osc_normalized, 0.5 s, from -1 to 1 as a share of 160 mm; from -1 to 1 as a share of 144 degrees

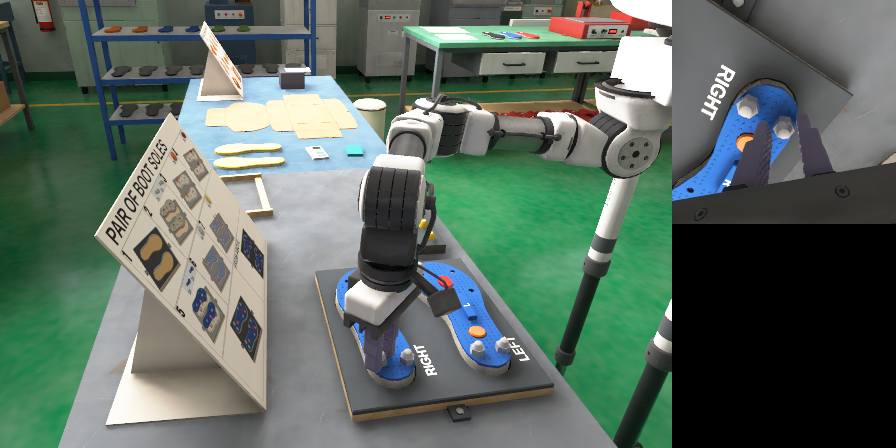R 693 411 53, 0 0 -100, 55 84 0, 25. Base. Camera 743 902 510, 2 -88 -48, -100 -3 2

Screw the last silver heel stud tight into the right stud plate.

[-0.002, 0.000, -0.001, 0.000, 0.000, 0.420, 1.00, 0.000, 0.000, 0.000]
